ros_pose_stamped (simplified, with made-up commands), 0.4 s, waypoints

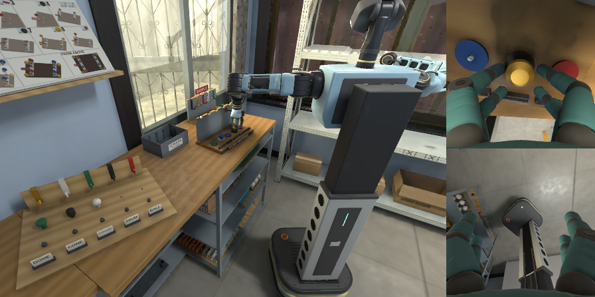R 347 -300 271, 0 0 -100, -68 -73 0, 112, tips 19 -66 131, 19 66 131, -19 66 131, -19 -66 131. L 450 458 55, 0 0 -100, 89 -45 0, 41, tips 18 29 131, 19 -29 131, -19 -28 131, -19 28 131. Base. Camera -832 570 676, 85 -2 -52, -2 -100 0
right_pose: {position: {x: 0.3473, y: -0.3004, z: 0.2709}, orientation: {x: -0.930, y: 0.368, z: 0.001, w: 0.000}}
right_gripper: {position: 0.1117}
right_thumb: {thumb_x: 0.0186, thumb_y: -0.0659, thumb_z: 0.1311}
right_index: {index_x: 0.0186, index_y: 0.0658, index_z: 0.1312}
right_middle: {middle_x: -0.0186, middle_y: 0.0657, middle_z: 0.1312}
right_ring: {ring_x: -0.0186, ring_y: -0.0658, ring_z: 0.1312}
left_pose: {position: {x: 0.4501, y: 0.4576, z: 0.0555}, orientation: {x: 0.852, y: 0.523, z: -0.002, w: 0.001}}
left_gripper: {position: 0.0410}
left_thumb: {thumb_x: 0.0182, thumb_y: 0.0287, thumb_z: 0.1314}
left_index: {index_x: 0.0186, index_y: -0.0285, index_z: 0.1313}
left_middle: {middle_x: -0.0186, middle_y: -0.0276, middle_z: 0.1314}
left_ring: {ring_x: -0.0186, ring_y: 0.0277, ring_z: 0.1315}
base: {forward: 0.0000, left: 0.0000, turn_left: 0.000}

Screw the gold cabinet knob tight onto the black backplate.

right_pose: {position: {x: 0.3472, y: -0.3004, z: 0.2709}, orientation: {x: -0.930, y: 0.368, z: 0.001, w: 0.000}}
right_index: {index_x: 0.0186, index_y: 0.0657, index_z: 0.1312}
right_ring: {ring_x: -0.0186, ring_y: -0.0657, ring_z: 0.1312}
left_pose: {position: {x: 0.4637, y: 0.4583, z: 0.0547}, orientation: {x: 0.479, y: 0.878, z: -0.001, w: -0.003}}
left_gripper: {position: 0.0406}
left_thumb: {thumb_x: 0.0181, thumb_y: 0.0285, thumb_z: 0.1314}
left_index: {index_x: 0.0186, index_y: -0.0283, index_z: 0.1313}
left_middle: {middle_x: -0.0186, middle_y: -0.0279, middle_z: 0.1315}
left_ring: {ring_x: -0.0186, ring_y: 0.0279, ring_z: 0.1314}
base: {forward: -0.0001, left: 0.0000, turn_left: 0.000}
